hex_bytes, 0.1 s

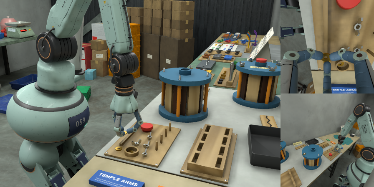R -53 469 903, 0 100 0, 61 0 -79, 17, tips 0 -19 133, 12 7 132, -14 8 133. Base. Camera 516, 0 33 94, 100 0 0

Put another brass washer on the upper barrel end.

8C37FA71D800800800FBA80080D7F27F37F47F38007F37F4800800800
